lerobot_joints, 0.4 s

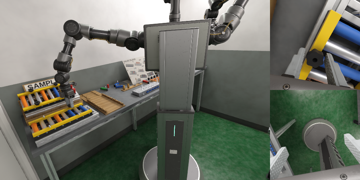R joints 169 34 -145 144 -45 38 -138, 317 -284 423, 0 0 -100, -62 -78 0, 110. L joints 31 111 -142 91 19 16 -127, -108 718 95, 0 0 -100, -43 -90 0, 39. Torso joints 806. Base. Camera -872 94 525, 91 17 -38, 16 -99 -7
{"right_j1.pos": 169.4, "right_j2.pos": 34.1, "right_j3.pos": -145.5, "right_j4.pos": 143.8, "right_j5.pos": -44.8, "right_j6.pos": 37.6, "right_j7.pos": -138.2, "right_grip.pos": 100, "left_j1.pos": 30.6, "left_j2.pos": 110.8, "left_j3.pos": -141.8, "left_j4.pos": 91.3, "left_j5.pos": 19.3, "left_j6.pos": 16.4, "left_j7.pos": -126.7, "left_grip.pos": 35, "t1.pos": 805.9, "forward.pos": 0.0, "left.pos": 0.0, "turn_left.pos": 0.0}

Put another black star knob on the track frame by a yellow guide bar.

{"right_j1.pos": 169.2, "right_j2.pos": 34.1, "right_j3.pos": -145.5, "right_j4.pos": 143.7, "right_j5.pos": -44.8, "right_j6.pos": 37.5, "right_j7.pos": -138.4, "right_grip.pos": 100, "left_j1.pos": 20.7, "left_j2.pos": 117.2, "left_j3.pos": -127.0, "left_j4.pos": 102.4, "left_j5.pos": 12.9, "left_j6.pos": 13.1, "left_j7.pos": -123.6, "left_grip.pos": 35, "t1.pos": 805.9, "forward.pos": 0.0, "left.pos": 0.0, "turn_left.pos": 0.0}
